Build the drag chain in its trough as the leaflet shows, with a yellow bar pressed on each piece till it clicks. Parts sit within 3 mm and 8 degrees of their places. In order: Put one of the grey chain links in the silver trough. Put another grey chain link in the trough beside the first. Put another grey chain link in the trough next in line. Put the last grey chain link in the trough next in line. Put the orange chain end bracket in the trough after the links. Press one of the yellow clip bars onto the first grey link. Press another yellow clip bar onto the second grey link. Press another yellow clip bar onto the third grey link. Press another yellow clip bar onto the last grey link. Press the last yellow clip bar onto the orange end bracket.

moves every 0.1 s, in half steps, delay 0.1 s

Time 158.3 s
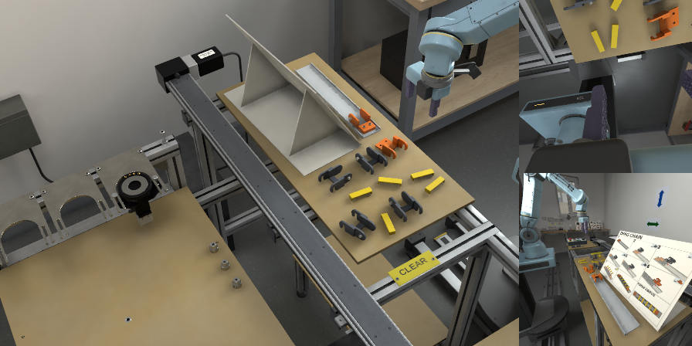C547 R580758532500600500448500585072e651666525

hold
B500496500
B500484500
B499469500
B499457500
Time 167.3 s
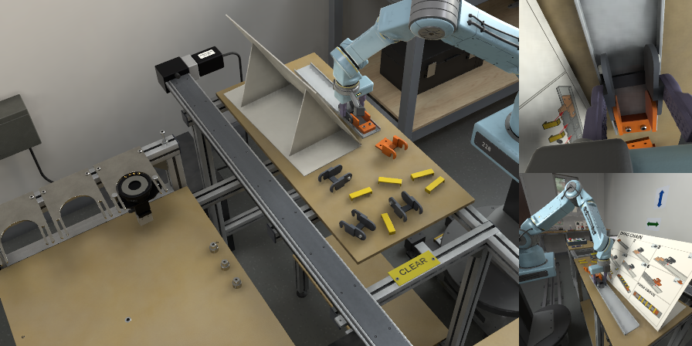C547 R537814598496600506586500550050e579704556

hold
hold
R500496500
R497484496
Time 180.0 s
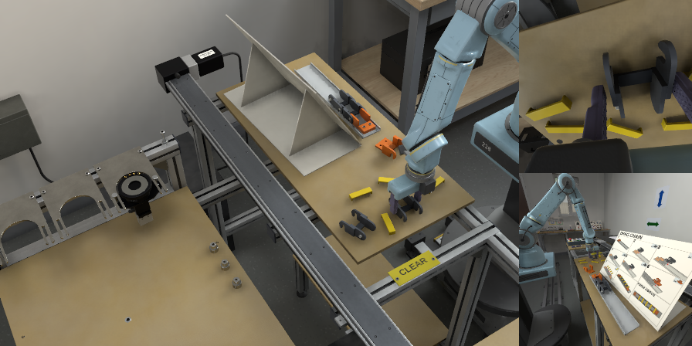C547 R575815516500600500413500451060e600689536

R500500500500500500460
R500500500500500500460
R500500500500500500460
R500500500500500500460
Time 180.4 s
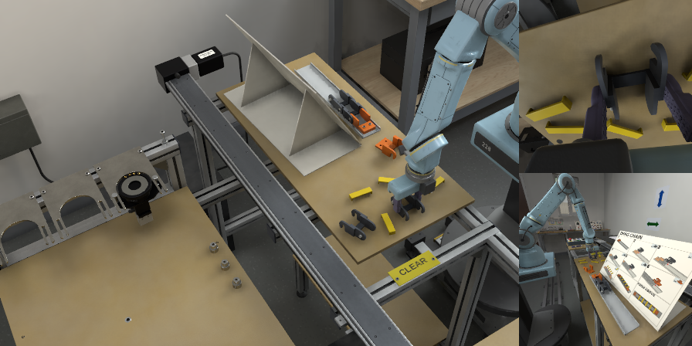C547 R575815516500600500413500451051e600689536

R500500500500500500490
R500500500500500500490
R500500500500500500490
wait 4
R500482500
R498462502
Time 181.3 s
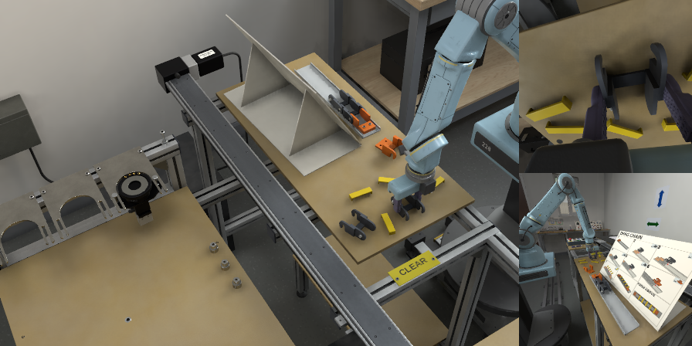C547 R575815516500600500413500451050e601688536

R500450512
R499448527500498500500
R497458564
R494472599500496500500
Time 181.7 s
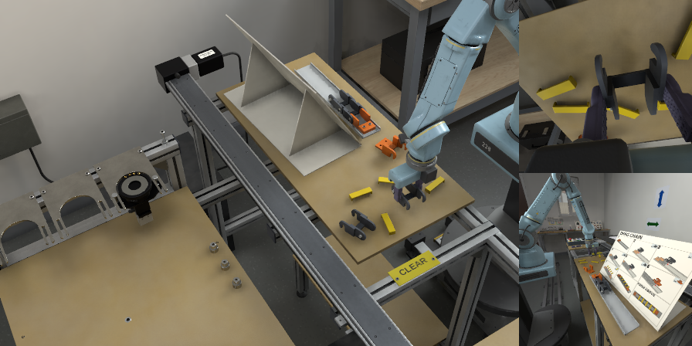C547 R575805519499600500413500451050e606682542

R489486625498496502500
R487496632498496502500
R480500637
R475500634500498502500
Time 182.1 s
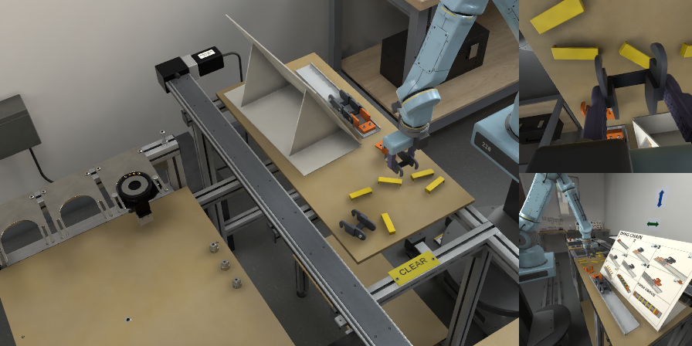C547 R573802544498600499414498448050e607677560

R469500635498498502500e496504587
R464500632498498502500e496510587
R456500634
R452500633500500502500
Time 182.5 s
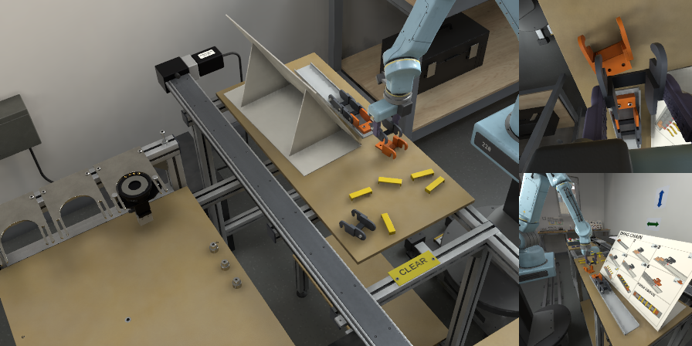C547 R566802573497600498415496447050e606679579

R445500628498500502500
R440500623498500502500
R433500620498502502500
R431502610498504502500
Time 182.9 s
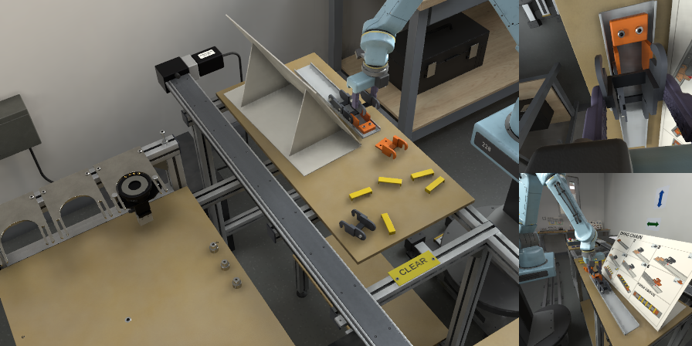C547 R554802601496600497415495447050e604685599

R433506600
R441512582500502502500
R460518551
R479520525500502502500
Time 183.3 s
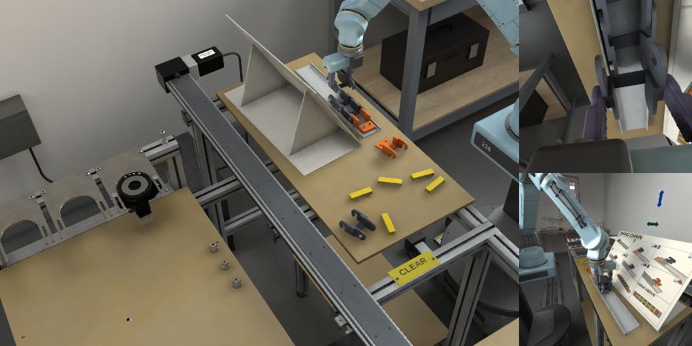C547 R539803623495600496414494449050e599695612

R491514508
hold
hold
hold
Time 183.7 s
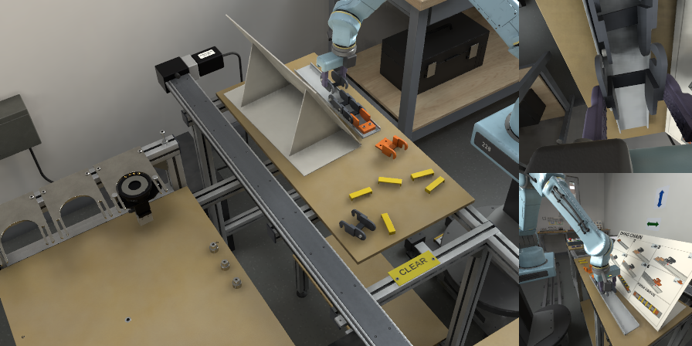C547 R536806626494600496414493450050e597698614

hold
hold
hold
R500500498
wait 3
R498504498
R495508497
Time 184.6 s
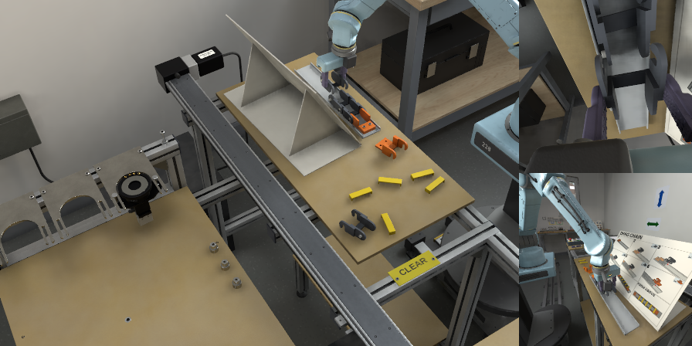C547 R536806626494600496414493450050e597699614

R495510497
R497510496
R498512498504500497500
R498514500505500493500
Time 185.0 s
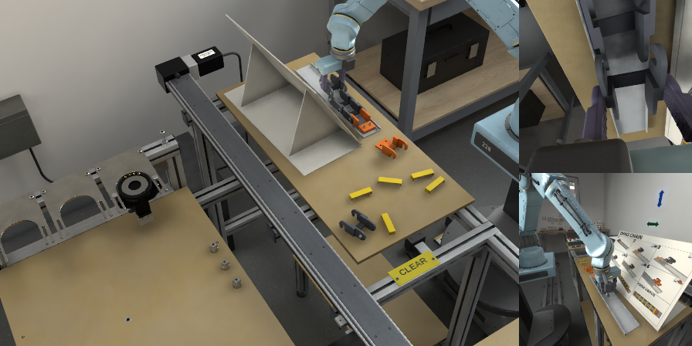C547 R536808625494600497414493450050e596700614

R500518500505500493500
R502522502503500495500
R502522500501500496500
R500518500
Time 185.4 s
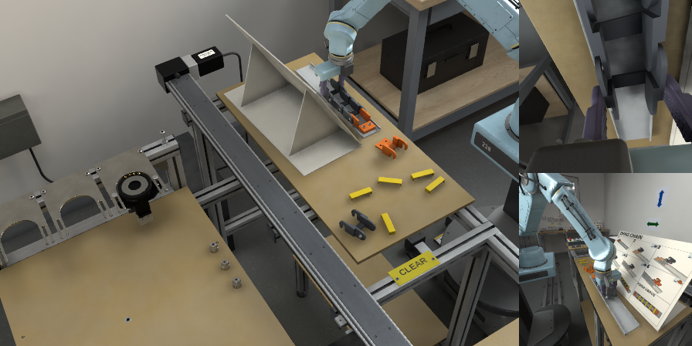C547 R536812625499600500414499449050e592702612

R500510500
hold
hold
R500502500500500500510
hold
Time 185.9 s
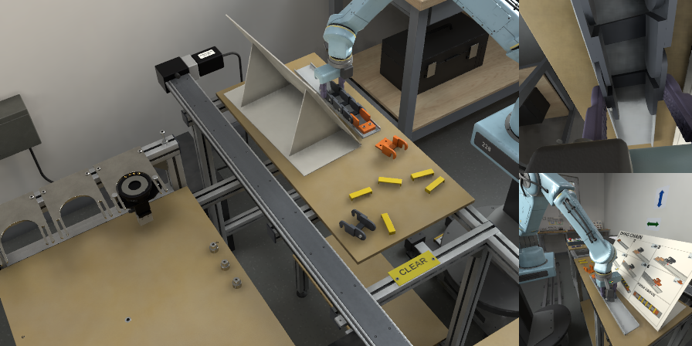C547 R536814625500600500414499450050e591704612

hold
hold
R502492502e500492492
R505478503e508484490
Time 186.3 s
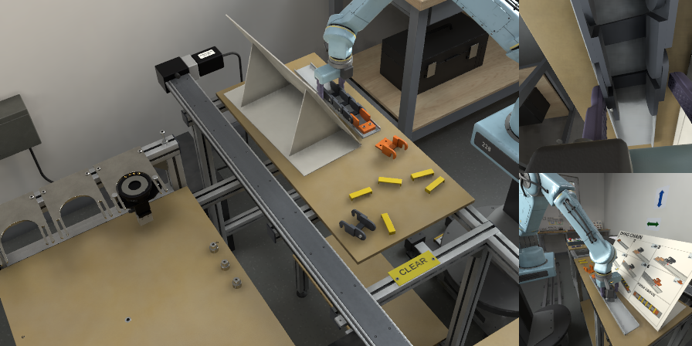C547 R536814625500600500414499450061e591704612

R508464500
R509458496500498500500
R522462479500494500500
R542470455500492500500
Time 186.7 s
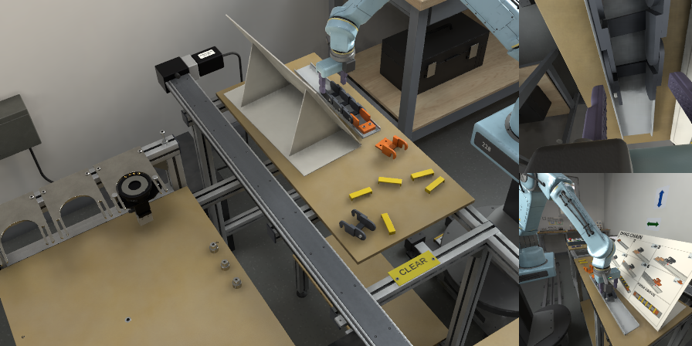C547 R538807625499600500414499448061e595697609

R561480430500488500500
R573488409500484500500
R572496395500484498500
R565498388500484498500
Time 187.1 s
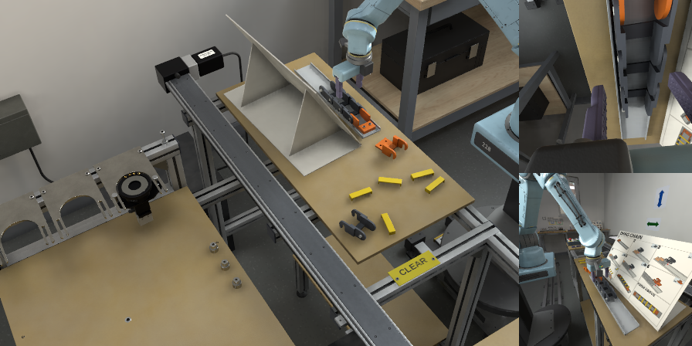C547 R552803608499600500420499440061e602686600

R553500383500486500500
R542500379500488500500
R531500373500490500500
R517500374500490500500
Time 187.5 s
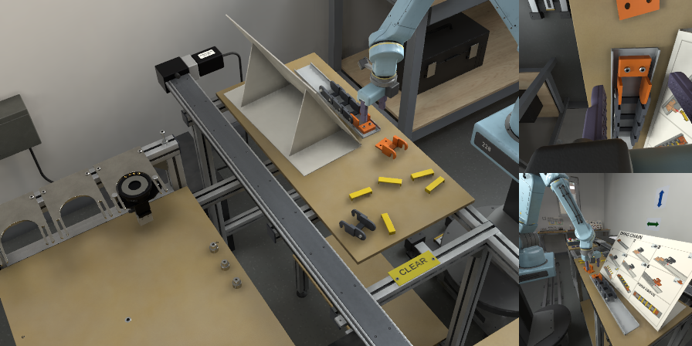C547 R562803586499600500426499433061e604681589

R504500374500492498500
R491500371500494498500
R481500371500496500500
R472500375500496500500e481514420
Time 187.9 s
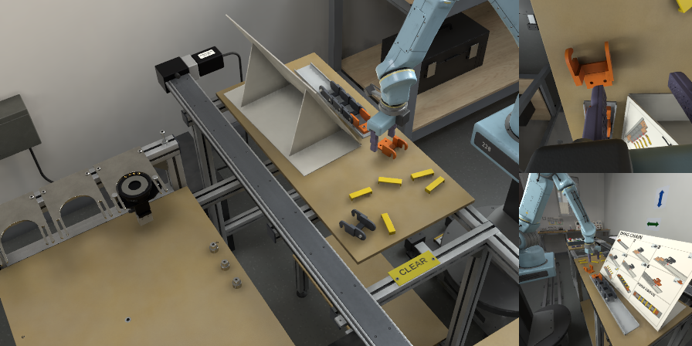C547 R563803554500600500430500428061e601681567

R464500379
R458500378500498500500
R454500385
R448502388
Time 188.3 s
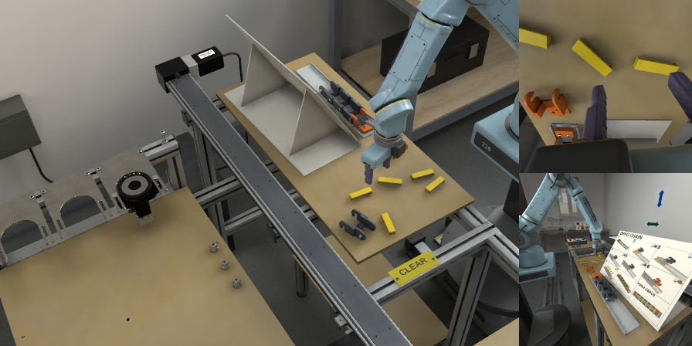C547 R557803531500600501431500427061e597685555

R451508400
R455512413
R467518438
R481522467
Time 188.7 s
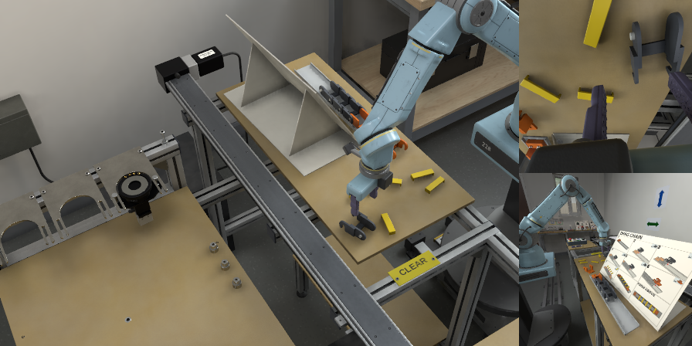C547 R545805507500600501432501427061e590696541

R491518488
hold
hold
hold
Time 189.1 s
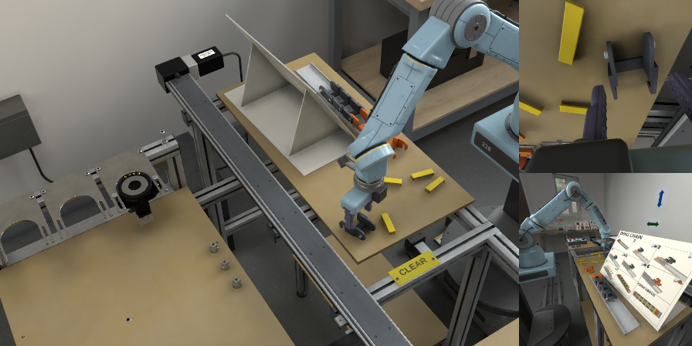C547 R544808504500600501432500427061e589698539

hold
R500518500
R498536498
R497538496
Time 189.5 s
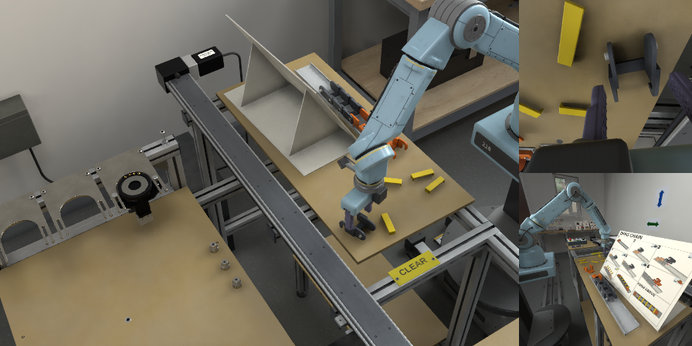C547 R544810504500600500432500427061e588699539

R497526496498500500460
R497514496498498500460
R497504496500500500460
R500500498500500500460
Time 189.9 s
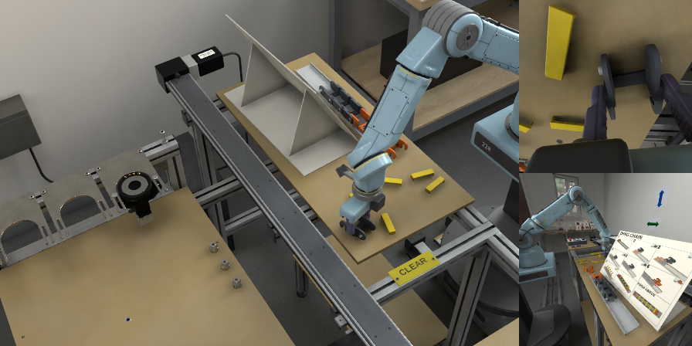C547 R543815503500600500432500427051e585703538

R500500500500500500490
R498500500500500500490
R500500500500500500490
hold
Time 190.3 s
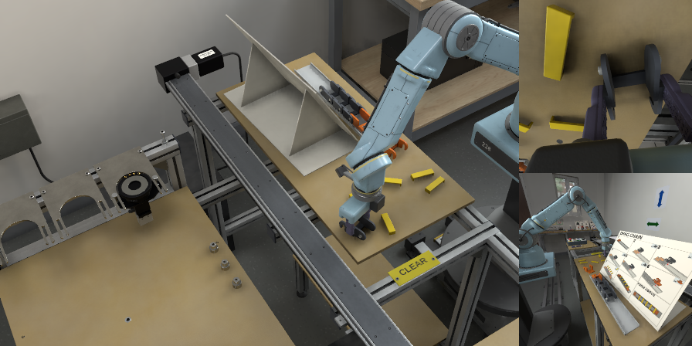C547 R543815503500600500432500427050e585703538

hold
hold
R500484500
R500466502
R503454505500504500500
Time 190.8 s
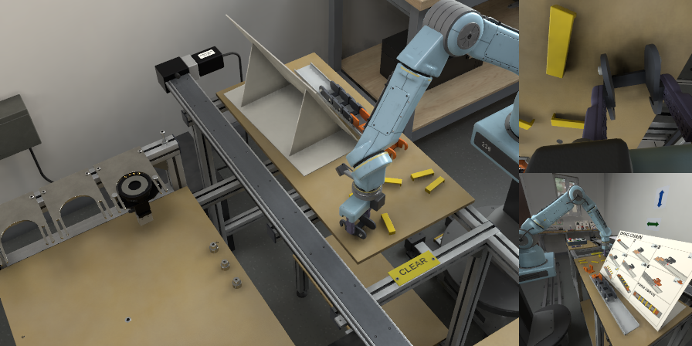C547 R543813503500600500432500427050e586702538

R511450512500512500500
R529456531500530500500
R546466554500548500500
R559478578498568500500
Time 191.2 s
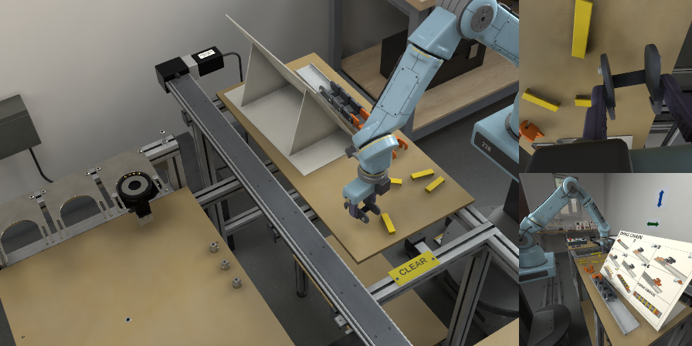C547 R547803508500600500421499439050e592694541

R565488597498586500500
R560494612500598500500e550454522
R551498618500604500500
R536500621498602500500
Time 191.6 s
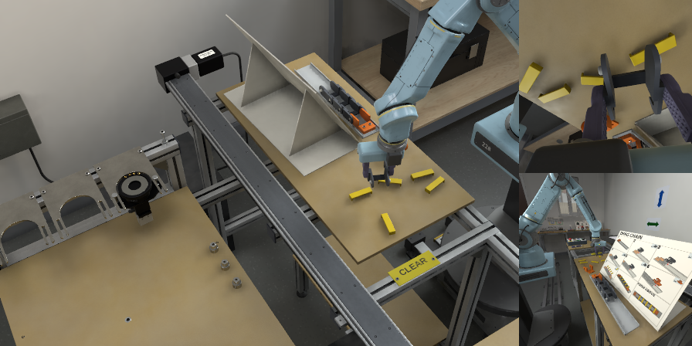C547 R560800530498600499400498501050e602683547

R521500628498604500500
R503500630498604500500
R490502627496600499500
R477502625496596499500
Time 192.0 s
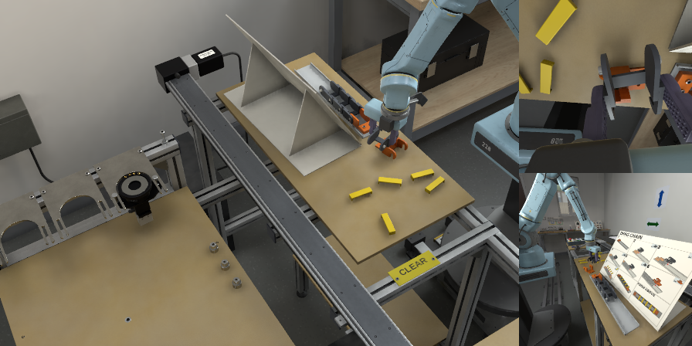C547 R563801561497600498437500578050e605679560

R465500626496594499500
R452500620498590498500
R444500622498586500500
R437500617496582501500
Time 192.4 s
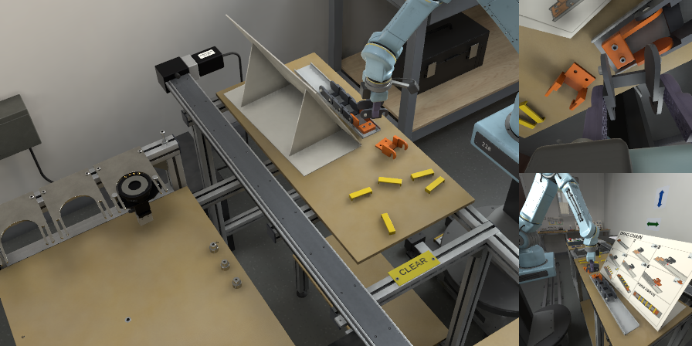C547 R553801588496600498502502600050e598684569

R431500610496578501500e448546525
R424500608496576499500e441556521
R423502600496570499500
R424502598496564501500
